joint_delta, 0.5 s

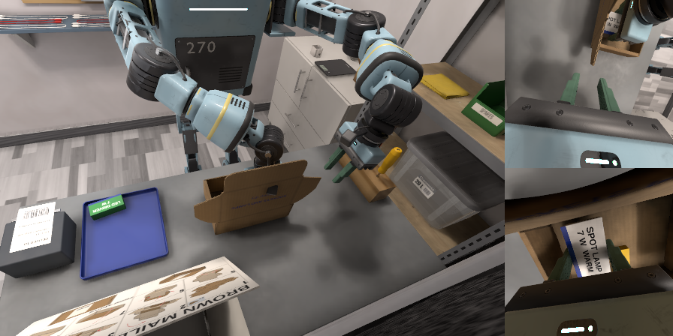R joints 100 -2 -114 59 93 -64 63, 552 19 42, 14 1 -99, -2 -100 -1, 57. L joints 109 21 -103 52 116 -80 -64, 617 167 201, -2 -27 -96, -100 2 2, 34. Torso joints 499. Base. Camera 903 -222 673, -57 31 -76, 34 93 12

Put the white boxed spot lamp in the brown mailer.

R488497498491493506498514 L499500500500500500500500 B500500500
